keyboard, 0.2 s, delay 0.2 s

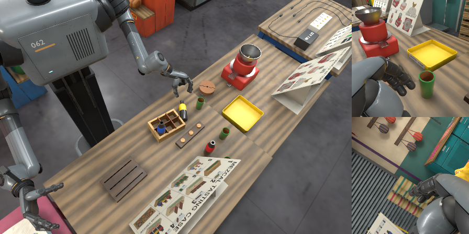R -327 761 107, 99 -14 3, 3 -1 -100, 96, tips 17 -13 122, 29 106 123, 6 107 125, -18 107 121. L 110 868 669, 24 86 -45, -87 -1 -49, 56, tips 17 -10 124, 27 -82 125, 6 -83 125, -13 -40 66. Camera 979, 7 86 51, 100 -8 0

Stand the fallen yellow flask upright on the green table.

L> d1 f8 s7 e8
